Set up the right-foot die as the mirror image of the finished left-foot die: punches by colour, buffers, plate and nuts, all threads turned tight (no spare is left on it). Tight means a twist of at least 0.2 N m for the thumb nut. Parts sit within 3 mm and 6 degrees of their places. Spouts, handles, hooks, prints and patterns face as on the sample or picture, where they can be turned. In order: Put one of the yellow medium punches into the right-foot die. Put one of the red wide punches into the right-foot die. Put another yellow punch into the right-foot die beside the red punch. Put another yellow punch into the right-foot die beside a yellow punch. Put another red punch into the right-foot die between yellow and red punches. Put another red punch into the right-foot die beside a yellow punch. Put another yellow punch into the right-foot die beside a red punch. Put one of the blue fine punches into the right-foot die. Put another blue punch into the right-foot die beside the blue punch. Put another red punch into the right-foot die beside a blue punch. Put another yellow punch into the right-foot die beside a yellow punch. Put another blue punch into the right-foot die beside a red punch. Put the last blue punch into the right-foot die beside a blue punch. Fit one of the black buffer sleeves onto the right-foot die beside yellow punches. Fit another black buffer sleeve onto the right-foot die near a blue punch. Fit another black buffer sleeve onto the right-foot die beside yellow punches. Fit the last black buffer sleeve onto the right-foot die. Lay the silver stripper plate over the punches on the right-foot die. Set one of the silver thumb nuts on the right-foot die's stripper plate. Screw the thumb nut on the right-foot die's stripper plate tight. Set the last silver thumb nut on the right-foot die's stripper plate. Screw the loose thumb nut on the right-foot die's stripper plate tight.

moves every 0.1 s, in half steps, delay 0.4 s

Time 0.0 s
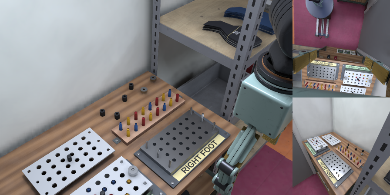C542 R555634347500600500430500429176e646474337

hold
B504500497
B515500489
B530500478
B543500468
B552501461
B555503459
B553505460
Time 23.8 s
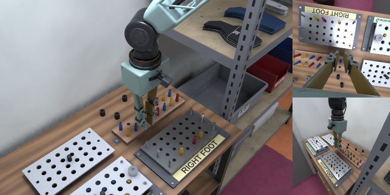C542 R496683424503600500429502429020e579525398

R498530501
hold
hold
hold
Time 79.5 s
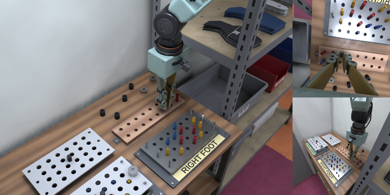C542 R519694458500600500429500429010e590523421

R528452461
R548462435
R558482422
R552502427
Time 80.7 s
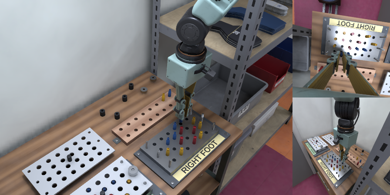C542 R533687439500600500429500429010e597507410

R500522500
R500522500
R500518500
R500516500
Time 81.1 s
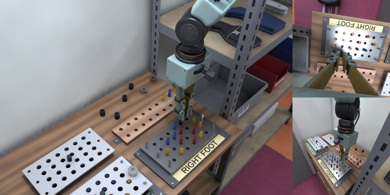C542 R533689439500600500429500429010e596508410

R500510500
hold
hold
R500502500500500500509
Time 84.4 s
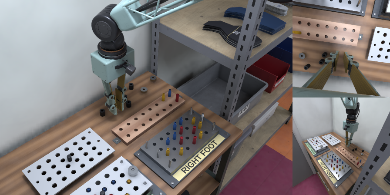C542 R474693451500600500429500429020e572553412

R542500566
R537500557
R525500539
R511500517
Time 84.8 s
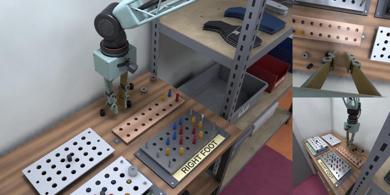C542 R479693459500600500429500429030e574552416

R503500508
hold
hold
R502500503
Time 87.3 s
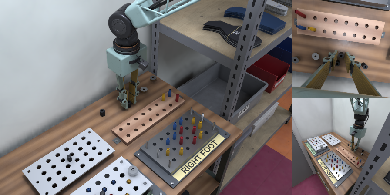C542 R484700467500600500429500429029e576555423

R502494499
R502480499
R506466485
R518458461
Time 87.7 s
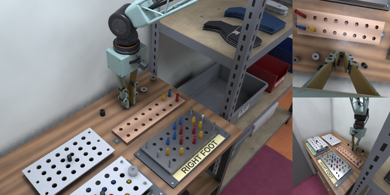C542 R484700467500600500429500429019e576555423

R531462435
R540468418
R544478410
R546480406
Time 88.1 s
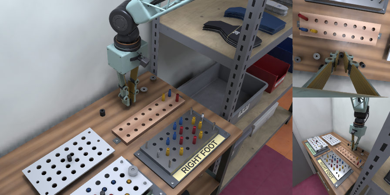C542 R486694463499600500429499429018e578547421

R546480406
R546480406
R546482406
R547480405
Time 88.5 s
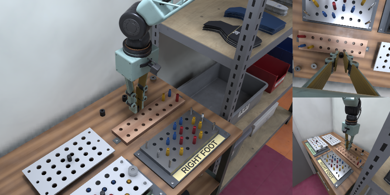C542 R496688442498600501429499429018e582529410

R546480403
R546480406
R544482407
R546482406
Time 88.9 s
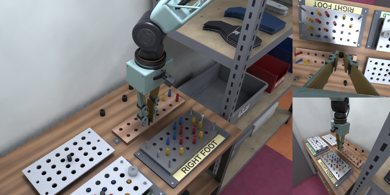C542 R505685425498600501429500429018e586516398

R541490412
R535502425
R525514448
R513524472
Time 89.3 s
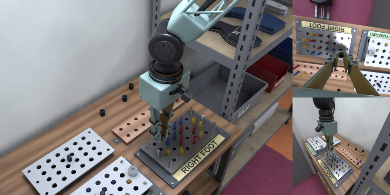C542 R516680402498600501429500429018e590505386

R504522489
R499512498
hold
R500500500
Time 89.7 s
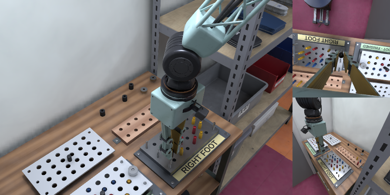C542 R521683392500600501429500429018e590503379

hold
hold
R500508500
R500518500
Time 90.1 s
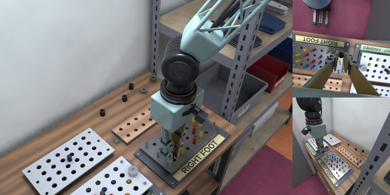C542 R521684392500600500429500429018e590504379

R498526501
R500526500
R500526500
R500528500
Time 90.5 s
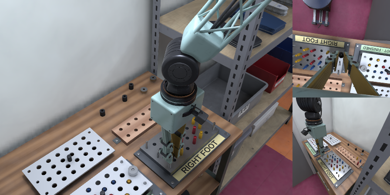C542 R521687392500600500429500429018e589505380

R500526500
R500520500
R500512500
hold
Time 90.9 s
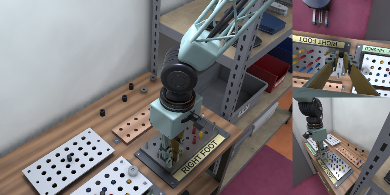C542 R521692392500600500429500429018e586509380

hold
R500500500
hold
hold
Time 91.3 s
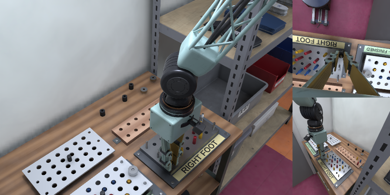C542 R521694392500600500429500429018e585511380

hold
R500500500500500500511
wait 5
R500494500
R500482500
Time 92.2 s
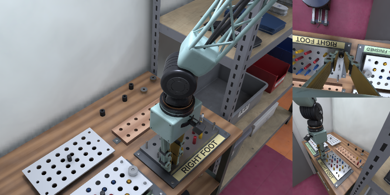C542 R521694392500600500429500429030e585511380

R495466504
R487450513
R472448529
R451464551
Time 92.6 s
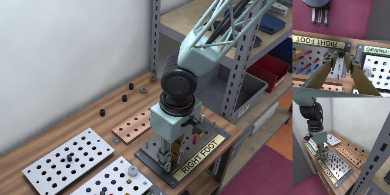C542 R521693392500600500429500429030e585510380

R431488571
R422504579
R422510582
R422510582
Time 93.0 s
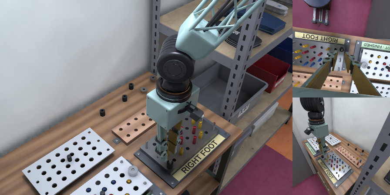C542 R513682400500600500429500429030e588507383

R420512583
R420512580
R420512580
R420512583
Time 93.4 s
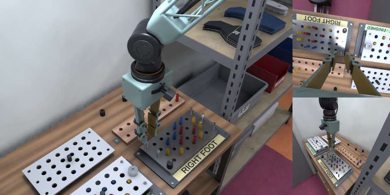C542 R499684415502600499429500429030e582520393

R420512583
R420512583
R425514579
R432520569
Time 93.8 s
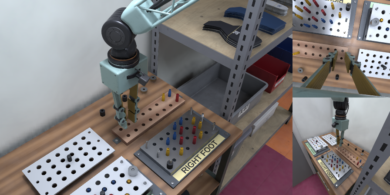C542 R482685432502600499429501429030e575537402

R440526560
R458530543
R474532525
R487522510
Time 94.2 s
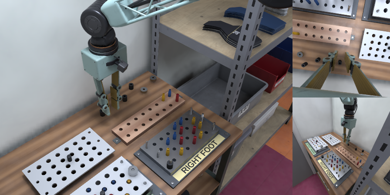C542 R465688449502600499429500429030e568561411

R492510503
hold
hold
R500508500
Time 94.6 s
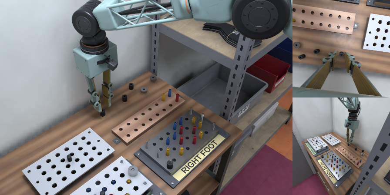C542 R460693454501600499429500429030e566577414

R498516501
R498524501
R500526500
R500524500
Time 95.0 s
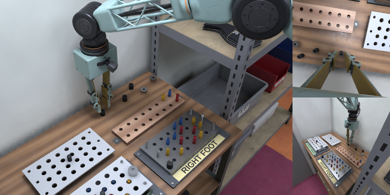C542 R460694454500600500429500429030e566576414

R500520500
hold
R500502500
hold
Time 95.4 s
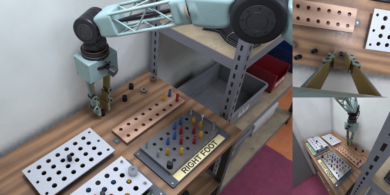C542 R460699454500600500429500429030e565580414

hold
R500500500500500500487
hold
hold
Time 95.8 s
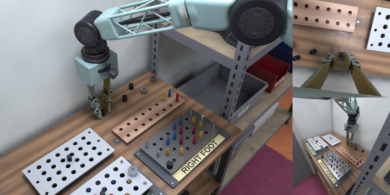C542 R460700454500600500429500429030e565580414

hold
R500500500500500500496
hold
R500498500
R500486500
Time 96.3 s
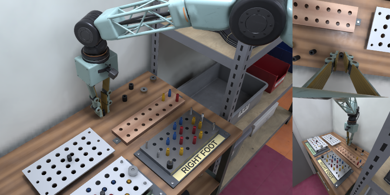C542 R460700454500600500429500429019e565580414

R505472496
R520460480
R538456460
R554458443
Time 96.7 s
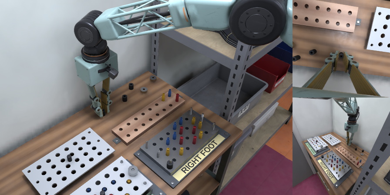C542 R460698454500600500429500429019e566579414

R567464433
R573472428
R573472425
R572472423
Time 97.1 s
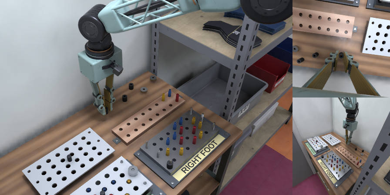C542 R467691447498600500429499429019e569557410

R573474425
R573474425
R572476426
R564486432
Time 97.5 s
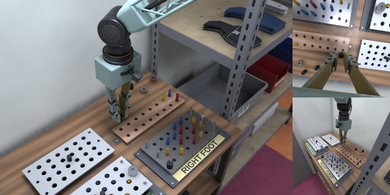C542 R483685431497600501429499429019e577532401

R554498443
R535514463
R516524485
R503520498
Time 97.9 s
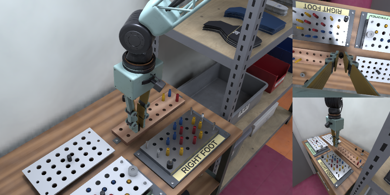C542 R499680414498600501429499429019e584516392

hold
R500500500
hold
hold
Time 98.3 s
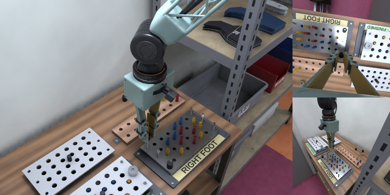C542 R503684410500600500429500429019e584515390

hold
R500508500
R500518500
R498526501
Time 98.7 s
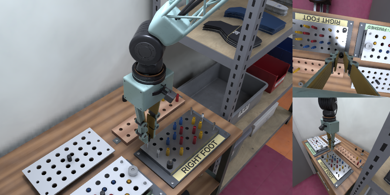C542 R503684410500600500429500429019e583516390

R500528500
R500528500
R500526500
R500524500
R500522500
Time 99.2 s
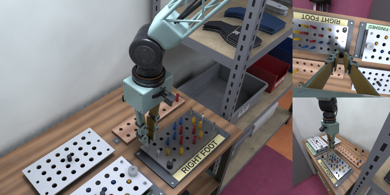C542 R503688411500600500429500429019e582519390

hold
R500502500
hold
hold
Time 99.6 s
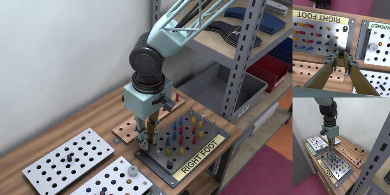C542 R503694411500600500429500429019e580522391

R500500500500500500511
hold
hold
hold
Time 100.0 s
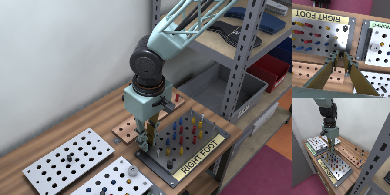C542 R503694411500600500429500429019e580522391

hold
R500488500
R498474501
R494462512
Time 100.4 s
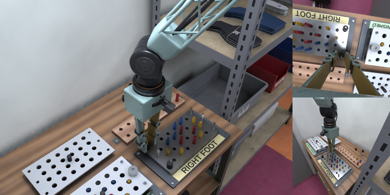C542 R503694411500600500429500429030e580522391

R489464529
R481478558
R473490582
R467500594
R467504597
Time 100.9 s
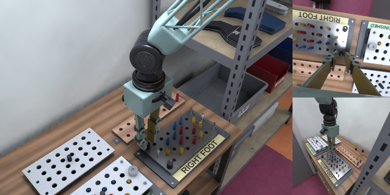C542 R502687413500600500429500429030e582519392

R467504597
R465506598
R465506598
R465506598
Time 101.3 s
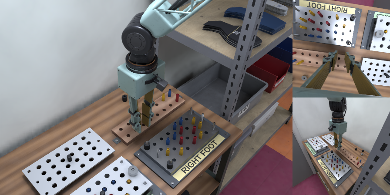C542 R495686432501600499429500429030e581526403

R465506598
R465508595
R469514590
R473522579
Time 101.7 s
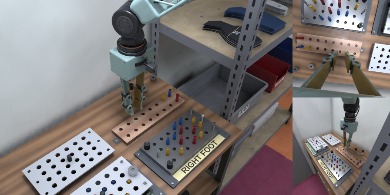C542 R489687450501600499429500429030e579539415

R481528553
R488528524
R495518506
hold
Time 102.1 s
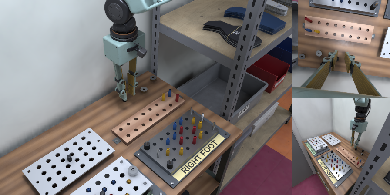C542 R482689472501600498429500429030e577556425

hold
hold
R500508500
R500516500
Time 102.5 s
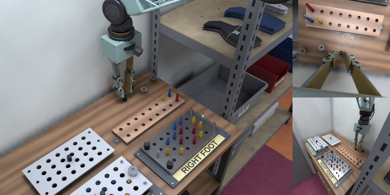C542 R480693475501600499429500429030e576560427

R500524500
R500524500
R500524500
R500520500
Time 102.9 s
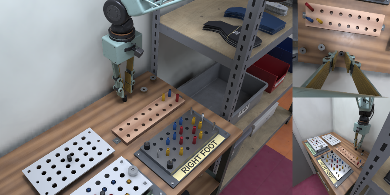C542 R480694475500600500429500429030e576561427

R500512500
hold
hold
R500498500500500500487
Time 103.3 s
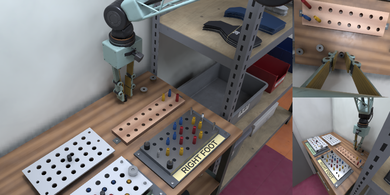C542 R480699475500600500429500429030e575564427

hold
hold
hold
R500498500500500500496
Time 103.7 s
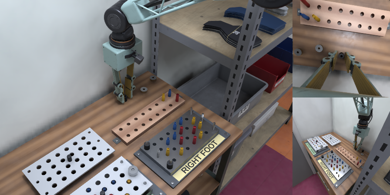C542 R480700475500600500429500429030e575564427

R500486500
R506472495
R532460483
R559460469
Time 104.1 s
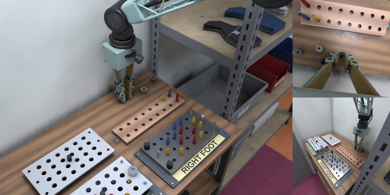C542 R480700475500600500429500429018e575564427

R584464458
R596472451
R601480447
R602480446
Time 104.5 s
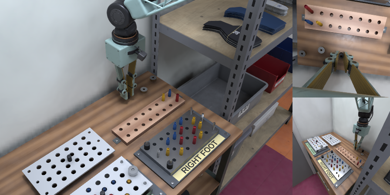C542 R487693472499600501429500429018e579550425

R601482447
R601480447
R599480448
R599482448
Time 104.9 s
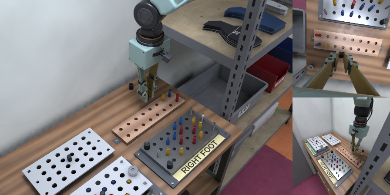C542 R507688461497600501429499429018e589525420

R601482447
R601482447
R601482447
R599484448
